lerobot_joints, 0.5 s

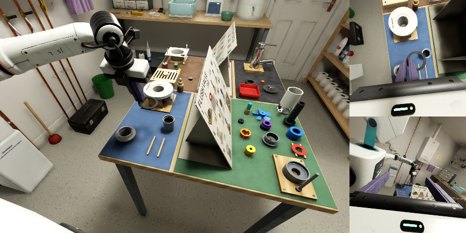R joints 22 44 41 131 -45 86 -27, 271 -198 453, 19 98 -7, 95 -16 27, 128. L joints 90 60 -83 103 -103 85 50, 538 321 173, 33 4 -94, 13 -99 0, 7. Torso joints 373. Base. Camera 147 30 524, 68 27 -69, 37 -93 0
{"right_j1.pos": 21.9, "right_j2.pos": 43.8, "right_j3.pos": 40.8, "right_j4.pos": 131.2, "right_j5.pos": -44.8, "right_j6.pos": 85.7, "right_j7.pos": -27.1, "right_grip.pos": 100, "left_j1.pos": 90.3, "left_j2.pos": 59.9, "left_j3.pos": -82.8, "left_j4.pos": 103.0, "left_j5.pos": -103.1, "left_j6.pos": 84.8, "left_j7.pos": 50.4, "left_grip.pos": 5, "t1.pos": 372.8, "forward.pos": 0.0, "left.pos": 0.0, "turn_left.pos": 0.0}

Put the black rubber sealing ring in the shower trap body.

{"right_j1.pos": 21.9, "right_j2.pos": 43.8, "right_j3.pos": 40.8, "right_j4.pos": 131.2, "right_j5.pos": -44.8, "right_j6.pos": 85.7, "right_j7.pos": -27.1, "right_grip.pos": 100, "left_j1.pos": 90.1, "left_j2.pos": 59.8, "left_j3.pos": -82.7, "left_j4.pos": 100.8, "left_j5.pos": -103.5, "left_j6.pos": 84.2, "left_j7.pos": 48.3, "left_grip.pos": 0, "t1.pos": 372.8, "forward.pos": 0.0, "left.pos": 0.0, "turn_left.pos": 0.0}
